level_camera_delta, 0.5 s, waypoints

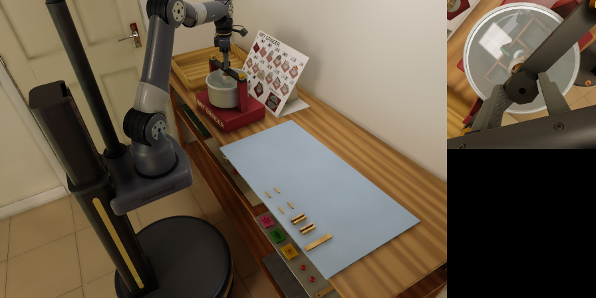R -29 579 1265, 0 100 0, -1 0 -100, 45. Base. Camera 841, -5 65 76, 100 7 0

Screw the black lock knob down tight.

R500500499500535499462 B500500500
